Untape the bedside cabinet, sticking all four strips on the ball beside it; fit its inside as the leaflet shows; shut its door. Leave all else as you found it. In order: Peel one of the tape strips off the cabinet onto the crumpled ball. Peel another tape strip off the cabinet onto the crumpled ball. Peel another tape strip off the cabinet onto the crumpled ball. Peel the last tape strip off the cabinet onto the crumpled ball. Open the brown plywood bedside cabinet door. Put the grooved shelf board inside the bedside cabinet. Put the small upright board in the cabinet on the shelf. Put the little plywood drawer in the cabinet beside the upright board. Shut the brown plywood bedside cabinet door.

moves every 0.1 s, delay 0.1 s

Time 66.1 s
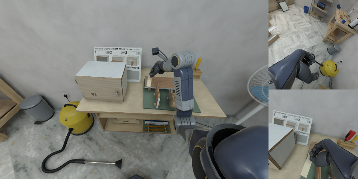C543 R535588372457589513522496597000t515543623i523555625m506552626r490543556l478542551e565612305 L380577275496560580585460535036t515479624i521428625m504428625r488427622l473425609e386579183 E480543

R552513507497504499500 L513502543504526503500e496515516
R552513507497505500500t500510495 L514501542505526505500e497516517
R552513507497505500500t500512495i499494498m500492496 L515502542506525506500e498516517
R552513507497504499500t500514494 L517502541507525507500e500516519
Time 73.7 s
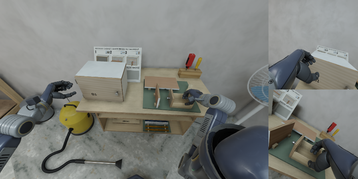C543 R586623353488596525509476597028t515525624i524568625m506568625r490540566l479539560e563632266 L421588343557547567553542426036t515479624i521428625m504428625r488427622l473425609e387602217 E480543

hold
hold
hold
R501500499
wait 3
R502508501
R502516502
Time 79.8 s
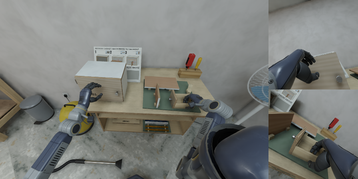C543 R591635354488596525508476597028t515525624i524569626m506569625r490540566l478539559e561633263 L452604355542538582514587452036t515479624i521428625m504428625r488427622l473425609e408621229 E480543

L536524496512494514500e525514502
L535524493511494514500e524513500
L528519492508495512500e520510499
L518512494505497508500e512505499
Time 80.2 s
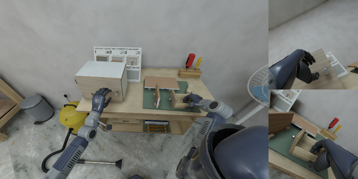C543 R591635354488596525508476597028t515525624i524569626m506569625r490540566l478539559e560633263 L467614354527531591497595469036t515479624i521428625m504428625r488427622l473425609e420628230 E480543

L507505496e504501500
Le500500501
L499499499
hold
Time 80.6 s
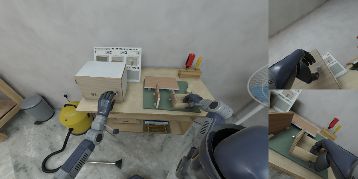C543 R591635354488596525508476597028t515525624i524569626m506569625r490540566l478539559e560633263 L471617353523529593493596472036t515479624i521428625m504428625r488427622l473425609e421628230 E480543

hold
hold
R500486501501501499500 L502502508
R499474505502503499500 L505504516500499500500
R497476520504510498500 L506504518
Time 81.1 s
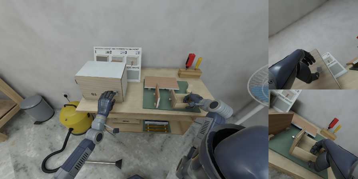C543 R591631355489596526509475596028t515525624i524569626m506569625r490540566l478539559e562632265 L471617356523529593493596471036t515479624i521428625m504428625r488427622l473425609e422628234 E480543

R495484536507518496500 L504504515
R493487545509522494500e500498510 L502503512
R492488549510524493500 L502503509t500496500i500505500m500504500r500504500l500504500
R492488550511524493500 L501501505501500500500t500495500m500505500r500505500l500505500
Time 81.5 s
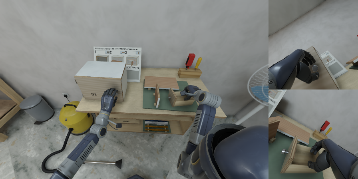C543 R590625368501594535529467590029t515525625i524569626m506569625r490540566l478539559e563632269 L473619362523530593493595471036t515479624i521428625m504428625r488427622l473425609e422626239 E480543

R491488549512523493500 Lt500495500i500505500m500505500r500505500l500505500
R491489543511519492500 Lt500495500i500506500m500505500r500505500l500505500
R491490535508512490500 Lt500496500i500505500m500505500r500505500l500505500
R492493523505501488500 Lt500496500i500506500m500505500r500505500l500505500
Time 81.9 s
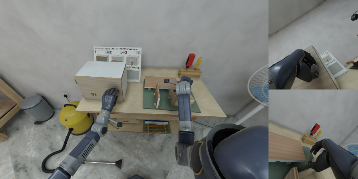C543 R588620390523587544551450570029t515525624i524569626m506569625r490540566l478539559e562629280 L473620364523529593493596472025t515473624i521434626m504434625r488433622l473430609e423626241 E480543

R493495512502493487500 Lt500501500i500506500m500505500r500505500l500505500
R496497503500493491500 Lt500501500i500506500m500505500r500505500l500505500
Li500501500m500505500r500505500l500505500
Lm500505500r500505500l500505500
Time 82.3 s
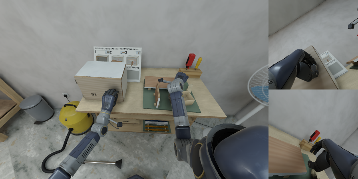C543 R586618397535580549539440570029t515525624i524569626m506569625r490540566l478539559e561627283 L473619364523529593493596472018t515473625i521441626m504441625r488440622l472437609e423626241 E480543

R500500499 Lm500505500r500505500l500505500
Lt500497499i500503499m500501499r500506500l500506500
R500499499t500496501i500505501m500502501r500500501 Lt500493499i500505499m500501499
Rt500485502i499517502m500511502r500499514l501498506
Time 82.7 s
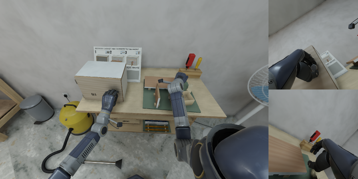C543 R586618397535580549539440570029t515525624i524569626m506569625r490540566l478539559e562628282 L473619364523529593493596472016t515473625i521440626m504444626r488445622l472443609e423626241 E480543

Rt500472501i498530501m499525502r498511539l501500525 Ll500502500
Rt500469498i497530498m498531500r497543554l497523546 Lm500502499r500501500
Rt500476496r496561542l492558539
Ri499509497m499515498r499552518l492563518
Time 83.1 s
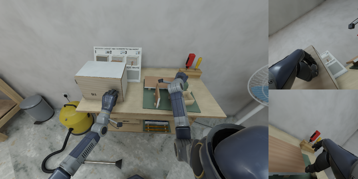C543 R586618397535580549539440570087t515496625i522600626m505596627r488561615l478546597e562627282 L473620364523529593493596472014t515471625i521441626m504443625r488448622l472447609e423626241 E480543

Rr501527502l496540500
Rr501513498l500515495
Rl501505498
Rl500504497 Lt501490497i499506498m500503499
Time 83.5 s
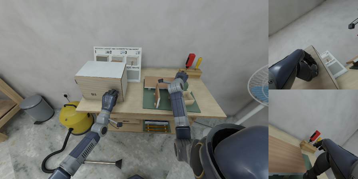C543 R586618397535580549539440570096t515488623i521602625m504606626r488602623l472600605e562627282 L473620364523529593493596472014t515471625i521441626m504443625r488449622l472447609e423626241 E480543

Rr500502499 Lt501484495i499509497m500504498
hold
Lt501484496i500510497m501506498r500501500l500501500
R499499499500499499500t500510502i500498500m500496500r500496500l500495502 L499498497t501485496
R497498499499492493500t500518502i500490500m500489500r500488500l500489505 L497498490500503500500
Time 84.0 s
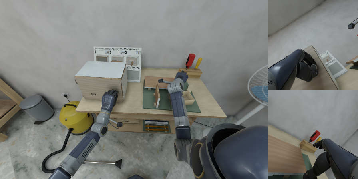C543 R586618397535580549539440570096t515489623i521601626m504605626r488606621l473600605e562627282 L473620363523529593493596472013t516471625i522442626m504444626r488449622l472447609e423626241 E480543

R494497499498485487500m500489500r500488500l500488505 L495499482500507500500
R493497497497481484500t500512500i500494499m500489500r500488500l500487502 L491498472500511500500e466487488
R493497496496479483500t500510500i500492499m500488500r500488500l500488501 L487498465500515500500e454478486
R493497495495478483500t500513500i500489500m500488500r500488500l500490499 L482499460500516500500e450471484
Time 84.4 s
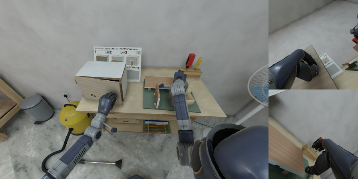C543 R584617397538575554510438578071t515506625i521592626m504593626r488592622l473584610e564629279 L471619355534529590490596473013t516471625i522443626m504444626r488450622l472448609e415624236 E480543

R494497494495477483500t500513500i500489500m500488500r500488500l500492499e525496490 L477499457500516500500
R494497493495476483500t500510500i500489500m500488500r500488500l500497500 L473500457500515500500
R495498493494476483500t500498500r500493500l500502500 L470500459500514500500
R494498493494475483500t501502499i500497499m500499499r500495500l500501500 L467499462500512500500
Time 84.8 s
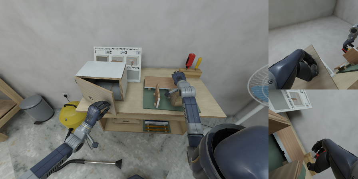C543 R581616395537570562467447579043t515520625i521578626m504578626r488577622l473575609e573627274 L462619336553529580484596476012t516470624i522443626m504444626r488450622l472448609e395610228 E480543

R494499493494475482500t500502500i500497500m500497500r500497500l500498500 L465499465500510500500
R495499493494475482500t500503500m500499500r500496500 L462499468500509500500
R495498493494475482500t500506499i500495500m500496500 L459498470500508500500e483469488
R495498493494476482500t500501500i500499500m499500500r500499500 L457498474500506500500e486472489
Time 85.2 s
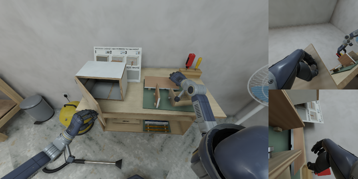C543 R578615393530566569425471560037t515521624i521574625m504574625r488572622l473574609e592617273 L445620320565529570480596478011t515470624i522444625m504444626r488450622l472448609e382593218 E480543

R494498493494476483500t500506499i500497500m500498500 L456498477501505500500e490477491
R495498493494476483500t500499500i500499500m500498500 L454499481501503500500e493482493
R494497493494476482500t500503500i500497500 L452499485500502500500
R494497492494476481500t500498501i501500500 L450498489500501500500t502485496i499505498m500508496
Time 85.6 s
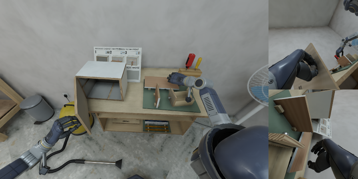C543 R575614390522565573405498530032t515524624i521571625m504572625r488572622l473574609e602607277 L426620311569529566479596480011t515470624i522445625m504442627r488450622l472448609e378584215 E480543

R493498493495476481500 L449499493
R493498493495476482500t500498500i500501500 L448499498
R493498493496476481500 L449499502t503484495i499503499m500509495e499498512
R494498492496477481500 L450499507500497501500m501512493
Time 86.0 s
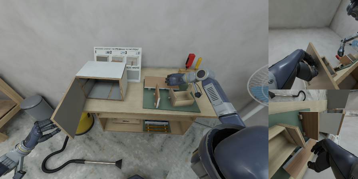C543 R572614387513565575404527494034t515523624i521571625m504572625r488572622l473574609e606596284 L404619308570529565480596480013t515471625i522446624m504440628r488450622l472448609e378582217 E480543

R494498492496477481500 L451499510e504511518
R494498491497477481500 L457499512501497500500
R493498491498478480500 L464500513501497500500
R493498491499478480500e502479512 L474500512500497501500
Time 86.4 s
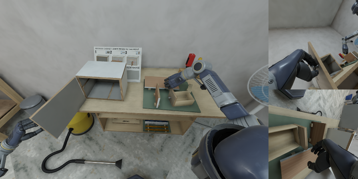C543 R569613383506565576424552462034t515523624i521571625m504572625r488572622l473574609e608587290 L385619311568529567480596479014t516471625i521445625m505440627r488450622l472448609e380587226 E480543

R493498491499478480500e502478511 L483500510
R494500491499479481500e500480512 L492500506
R494501494498480482500 L498500503t498485496i499507498m500509496
R495503497497482483500
